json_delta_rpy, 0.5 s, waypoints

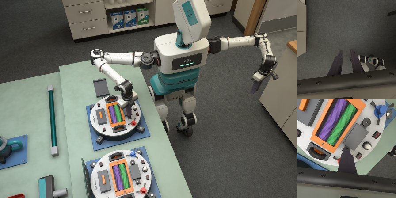R 244 -428 127, 0 0 -100, -42 91 0, 0. L 382 399 207, 0 0 -100, 32 -95 0, 25. Base. Camera 1210 -604 1440, -61 20 -77, 31 95 -1

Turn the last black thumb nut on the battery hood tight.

{"right": {"position": {"x": 0.6, "y": 1.9, "z": 0.0}, "rotation": {"roll": 0.3, "pitch": 0.0, "yaw": 56.5}}, "left": {"position": {"x": -0.7, "y": 0.4, "z": 0.3}, "rotation": {"roll": -0.1, "pitch": 0.3, "yaw": -0.2}}, "base": {"forward": 0.4, "left": 0.0, "turn_left": 0.0}}
